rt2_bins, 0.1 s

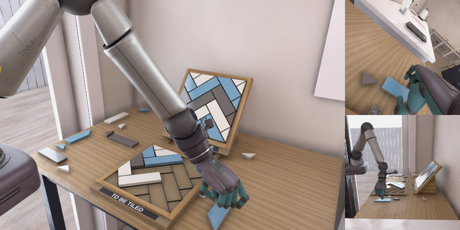R 336 -476 29, 0 0 -100, -16 -99 0, 30, tips 16 16 107, 16 78 108, 7 44 74, -10 40 66, -22 39 59. Base. Camera -192 -581 501, 84 38 -40, 41 -91 0

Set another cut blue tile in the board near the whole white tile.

0 127 128 124 128 128 128 176 128 128 128 128 128 128 128 128 128 128 128 128 128 128 128 128 128 128
